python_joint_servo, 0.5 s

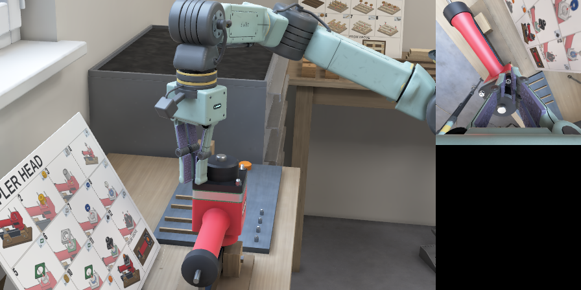R joints 25 111 -83 82 -70 99 15, 751 183 200, -1 0 -100, 71 -71 -1, 9. Torso joints 600. Base. Camera 843 1219 628, -11 -93 -34, -99 11 3
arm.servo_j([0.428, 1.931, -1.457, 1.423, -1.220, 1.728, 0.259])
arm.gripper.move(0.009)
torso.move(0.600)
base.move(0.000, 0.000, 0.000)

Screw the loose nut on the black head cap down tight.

arm.servo_j([0.424, 1.926, -1.451, 1.424, -1.230, 1.736, 0.175])
arm.gripper.move(0.015)
